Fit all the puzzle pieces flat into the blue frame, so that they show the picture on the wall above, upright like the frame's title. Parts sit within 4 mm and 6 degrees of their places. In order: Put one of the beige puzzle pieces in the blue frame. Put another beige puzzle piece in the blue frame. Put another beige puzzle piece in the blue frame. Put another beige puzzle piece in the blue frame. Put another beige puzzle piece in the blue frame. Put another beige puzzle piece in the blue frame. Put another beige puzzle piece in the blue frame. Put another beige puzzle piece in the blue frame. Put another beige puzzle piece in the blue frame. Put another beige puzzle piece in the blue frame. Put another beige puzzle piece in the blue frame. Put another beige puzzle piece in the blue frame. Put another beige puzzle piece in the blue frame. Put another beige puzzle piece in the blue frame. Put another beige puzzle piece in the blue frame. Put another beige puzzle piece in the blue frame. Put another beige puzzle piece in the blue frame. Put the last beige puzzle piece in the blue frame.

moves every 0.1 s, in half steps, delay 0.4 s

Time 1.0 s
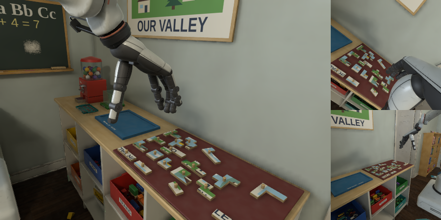C519 R483548373501600499575500567136t521485675i530648677m506649678r482650673l460647646e360471340

hold
Ri499500500m500498500
Ri497500500m500473498r500485502l500497502
Ri494500500m501437479r501441491l502469509
Ri493500499m502422446r502416458l509424494
Rm503443439r503428424l511413455
Rm502476455r501466433l506444432
Rm501495482r501493464l502483451
R500500500m500498491r501500491l501500480
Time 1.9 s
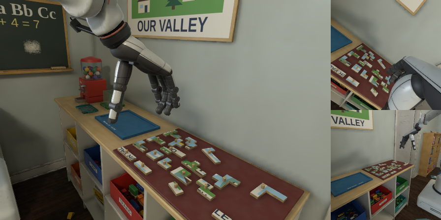C519 R483548373501600499575500567119t521485675i525648677m506602667r483610671l461628653e360471340

Rm500500494r501500497l501502494
Rm500500495 B505501500
Rl500501496 B517503499
B532506497
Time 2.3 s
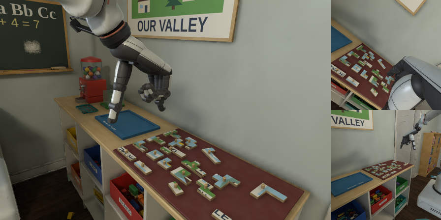C519 R483548373501600499575500566097t521484675i522643678m509562611r485557596l469554591e360471340

B545508496
B552509495
B553509495
B550509496
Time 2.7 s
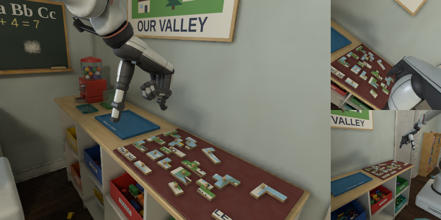C519 R486547376501600500575499566097t521484675i522643678m508562606r486557594l470555586e361471343

B541507497
B527505498
B511502499
hold
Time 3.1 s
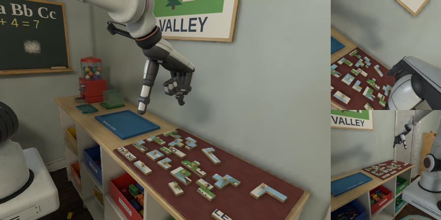C519 R503548394501600499576500565097t521484675i522643678m508562606r486557594l469555585e378471364

hold
hold
hold
hold
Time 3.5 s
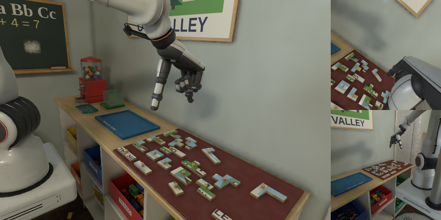C519 R507548399500600499576500565097t521484675i522643678m508562606r486557594l470555585e383471369

hold
hold
R511502493500502500500t500505501i499496500
R525504484t500511501i499491500
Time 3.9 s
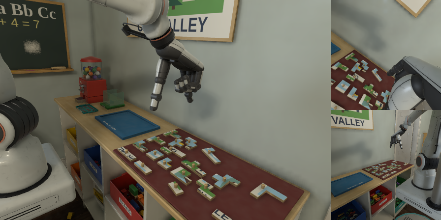C519 R507548399500600499576500565097t521484675i522643678m508562606r486557594l470555585e383471369

R541506474500504500500t500513501i500492500
R552508468500506500500t500513500i500494498
R556508467500506500500t500512500i500493499
R556508467500506500500t500513500i500490500
R556508467500506498500t500513500i500488500
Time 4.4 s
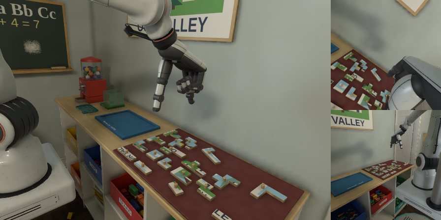C519 R510548398500600499577500564089t522490676i521637680m508562606r486557594l470555585e386471370

R555508465500508498500t500512500i500488500
R555508465500508498500t500510499i500489497
R554508467500506498500t500509495i500488489
R556508467500506498500t500510488i501488481
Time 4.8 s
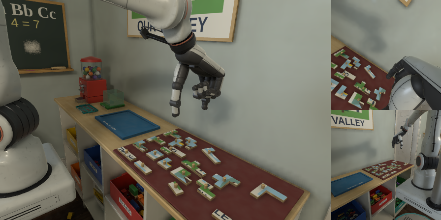C519 R522550391499600500579501561067t522506677i521627678m508562606r486557594l470555585e397471370

R554508467500506498500t501509484i502489482
R554508467500506498500t500504490i502490489
R554508467500506498500t501504490i502490497
R554508467500508498500t501509493i501490499
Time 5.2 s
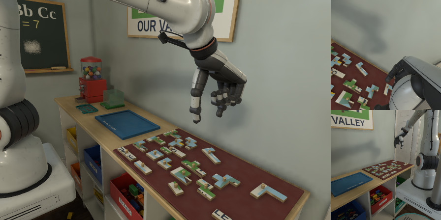C519 R534552383499600500582501557045t522520675i521610674m508562606r486557594l470555585e409472369

R552506468500508498500t502512494i501495500
R541504474t501510498i500495500
R529504481500502498500t501506500i500496500
R514502491t500502500
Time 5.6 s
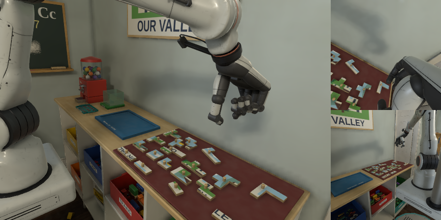C519 R547554376499600500585501553029t522529660i524596657m509562606r486557594l470555585e421475367

R503498497499502496500t500501500
Rt500502500
Rt500504500
R496498501500500500500t500501499i500497499m500500499r500501499l501500499
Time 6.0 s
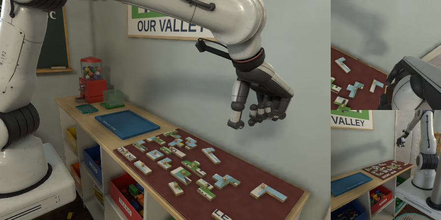C519 R556556370499600500586501550013t524541655i525590657m509562605r486557594l470555585e430478365

Rt500501500i500499500m500500501r500501500l501500500
R498502500t500501499i500498499m500501500
R498512500t501503499i501497499m500500498r500500498l500501498e500514500
R498528500t500501500i500500499m500500501r500499500l500501500e500532500
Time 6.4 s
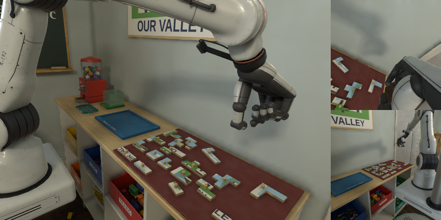C519 R557556370500600500587500549010t524543655i525588657m509562605r486557594l470555585e430478365

R498542500i500501501m500500501l500500501e500542500
R498550500i499502501r500500501l500499501e502542500
R498548500e502540500
R498540500e500540500
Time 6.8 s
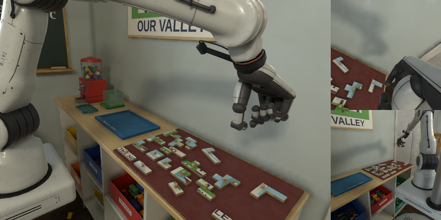C519 R557557370500600500587500549008t524545654i525587656m509562604r486557593l470555584e430479365

R496534501e498540500
R496538501e498542500
R498540500e500542500
R498540500e502542500
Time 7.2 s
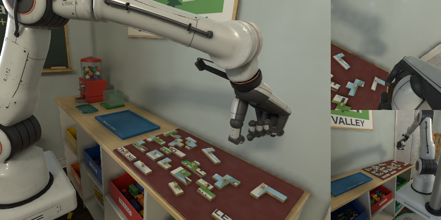C519 R557568370500600500587500549008t524545654i525588657m509562605r486557593l469555585e430488364

R498538500e500542500
R498530498e498542500
R498514498e498530500
hold
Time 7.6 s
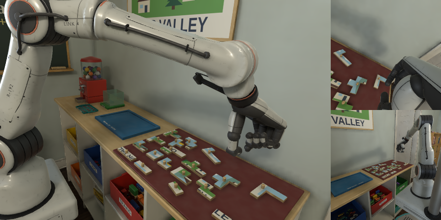C519 R557577370500600500587500549008t524545654i525588657m509562605r486557593l469555585e430497365

hold
hold
hold
hold
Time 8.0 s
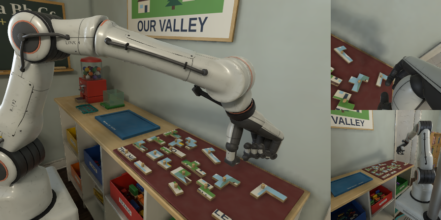C519 R557583370500600500587500549008t524545654i525588657m509562605r486557593l469555585e429506365

R496510491500492500500
R495522477500484500500
R493538461500474500500
R488550447500464500500
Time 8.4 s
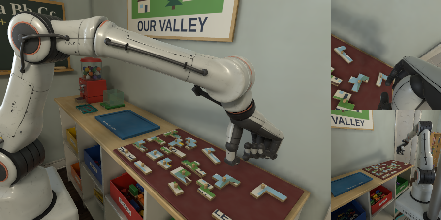C519 R557583370500600500587500549008t524545654i525588657m509562605r486557593l469555585e429506365

R486562438502458500500
R486568431502454500500
R487568435500456500500
R487562445500464500500
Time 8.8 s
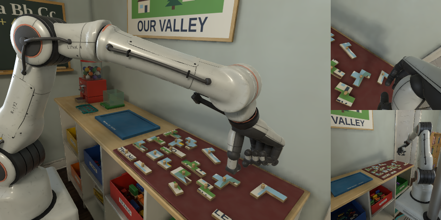C519 R556588365500600499580501559008t524545654i525588657m509562605r486557593l469555585e433507362

R490554463500474502500
R493546479498484502500
R496526493498494500500
R498506498
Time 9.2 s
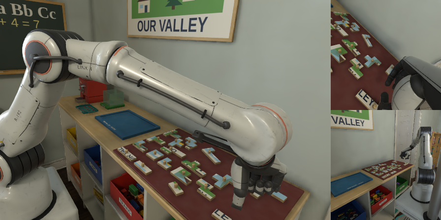C519 R553604349501600500554500584008t524545654i525588657m509562605r486557593l469555585e445517352

R498498500500500500500
hold
R498498500
hold
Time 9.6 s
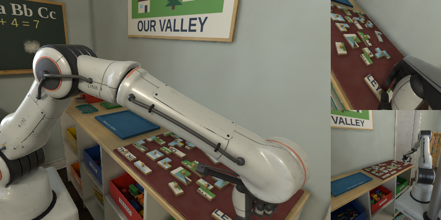C519 R552612345500600499545500589008t524545654i525588657m509562605r486557593l469555585e449520349

hold
R498496500
R496496501
hold
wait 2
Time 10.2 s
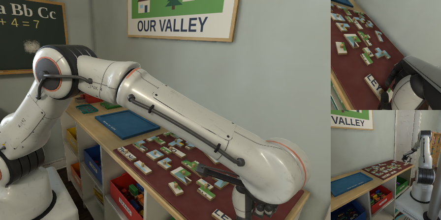C519 R552612345500600500545500589008t524545654i525588657m509562605r486557593l469555585e449520349

R498510500
R496524501498500500500
R496528501
R498520502
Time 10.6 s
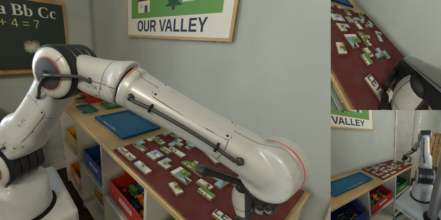C519 R552612345500600500545500589008t524545654i525588657m509562605r486557593l469555585e449520349

R498516500
R498514500
hold
Rt500500501
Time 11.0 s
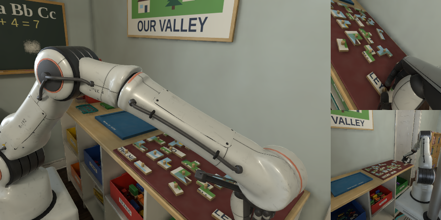C519 R552617345500600499545501589008t524545654i525588657m509562605r486557593l469555585e450521349

Ri500499499
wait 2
R498498502i500498499
R498494502t500502501i500499499
Rt500504501
hold
Rt500504500i500501501
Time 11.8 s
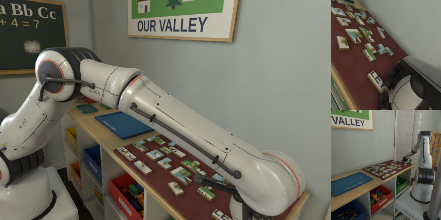C519 R552619345500600499545501589008t524546654i525589657m509562605r486557593l469555585e450521349

hold
Rt500503500
Rt500499499i500498499
Rt500501498i500495498m500500496r500501497l501501497
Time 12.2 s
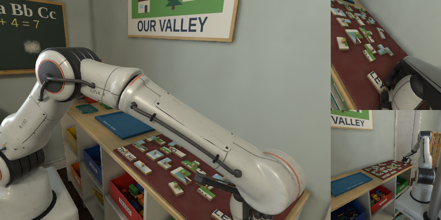C519 R552618345500600499545501589005t524549655i525588656m509562605r486557593l469555585e450521349

Rt500500498i500496498r500500496l501501496
Rm500500495r500500496
Rm500500495r500500496l501501496
Ri500499500r500500496
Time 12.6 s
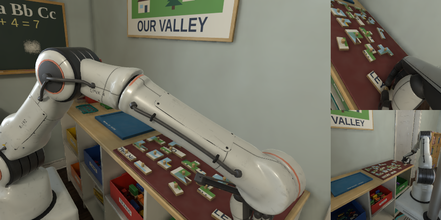C519 R552618345500600499545501589003t524551655i525589657m509562605r486557593l469555585e450521349

Rt500502500i500499500m500500496r500501496l500501497
Ri500499500m500500496r500501497l500501497
Rt500502501i500497501m500500508r500500508l500498507
Rt500503501i500497501
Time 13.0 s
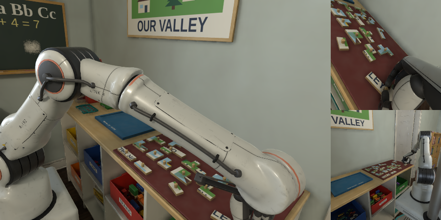C519 R552618345500600499545501589002t524550653i525585655m509562599r486557588l470557579e450521349

Ri500496501
R498496500t500499500i500499500
R498492500t500501499i500498499m500500499r500500498l500501499
R498486500t501503497i501496497m500500495r500500496l501500496
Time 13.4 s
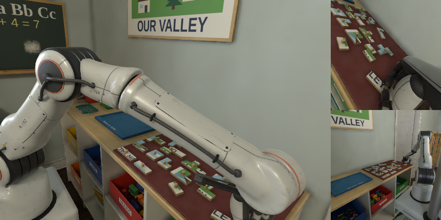C519 R552618345500600499545501589000t524552654i525584656m509561600r486557589l470556581e450521349

R498474500t501505497l501501496
R497466503t501505498i501495498m500500495r500500496l501501496
R494464508m500500496r500500496l501501496
R488466517500502500500m500500496r500500496
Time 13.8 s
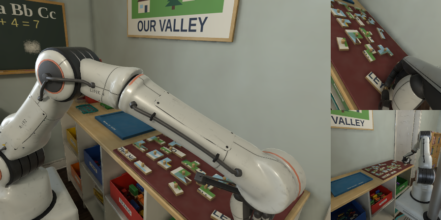C519 R552618345500600499545501589000t524552654i525583657m509562605r486557594l470555585e450521349

R473472535m500500496r499501496l500501497
R457480555m500500496r499501496l500501497
R442488577500502500500i501495498m500500496r499501496l500501497
R431496592m500500496r500501496l500501497
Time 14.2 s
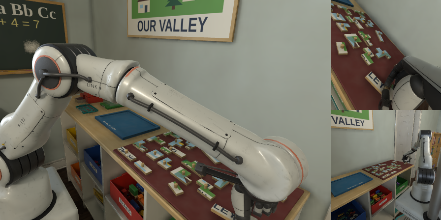C519 R551611346500600499545501589000t525553653i526582656m509562598r486557588l470556580e448519350

R421498604502504500500
R420498607t500505499m500502498r500502498l500501498
R417496611502504502500
R417498611
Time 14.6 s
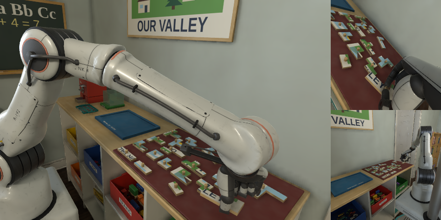C519 R541607360500600499547501588000t525553654i526582656m509562592r486558583l470558575e434509359

R418498609500502502500t501505498m500501499r499502499
R418498609502502502500
R420498607502504500500
R418498609
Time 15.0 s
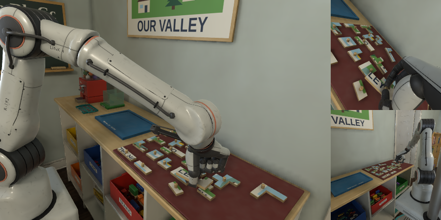C519 R524607384501600499549501587000t524554654i526582656m509564590r486560580l469559573e416501367

R419498611502502502500
R419498611502502502500
R418498609502504502500
R416498609
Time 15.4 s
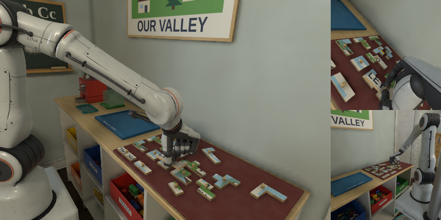C519 R506607408501600499552501586000t525554654i526582656m509564589r485561580l469559573e399498370

R418498609504502501500
R420498609504502501500
R422496606504504499500
R427498601
